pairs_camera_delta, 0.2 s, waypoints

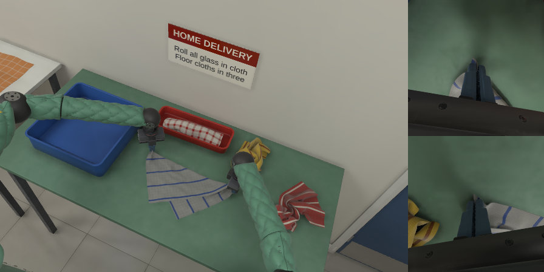R 133 233 1447, -8 62 78, -47 66 -58, 2. L -241 56 1550, -8 62 78, 97 -12 19, 2. Camera 2140, 8 -62 -78

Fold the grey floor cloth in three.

R: position x=+0 y=+1 z=+1 grip=+18 | L: rotation rx=+0.0 ry=+0.0 rz=+0.0 grip=+1
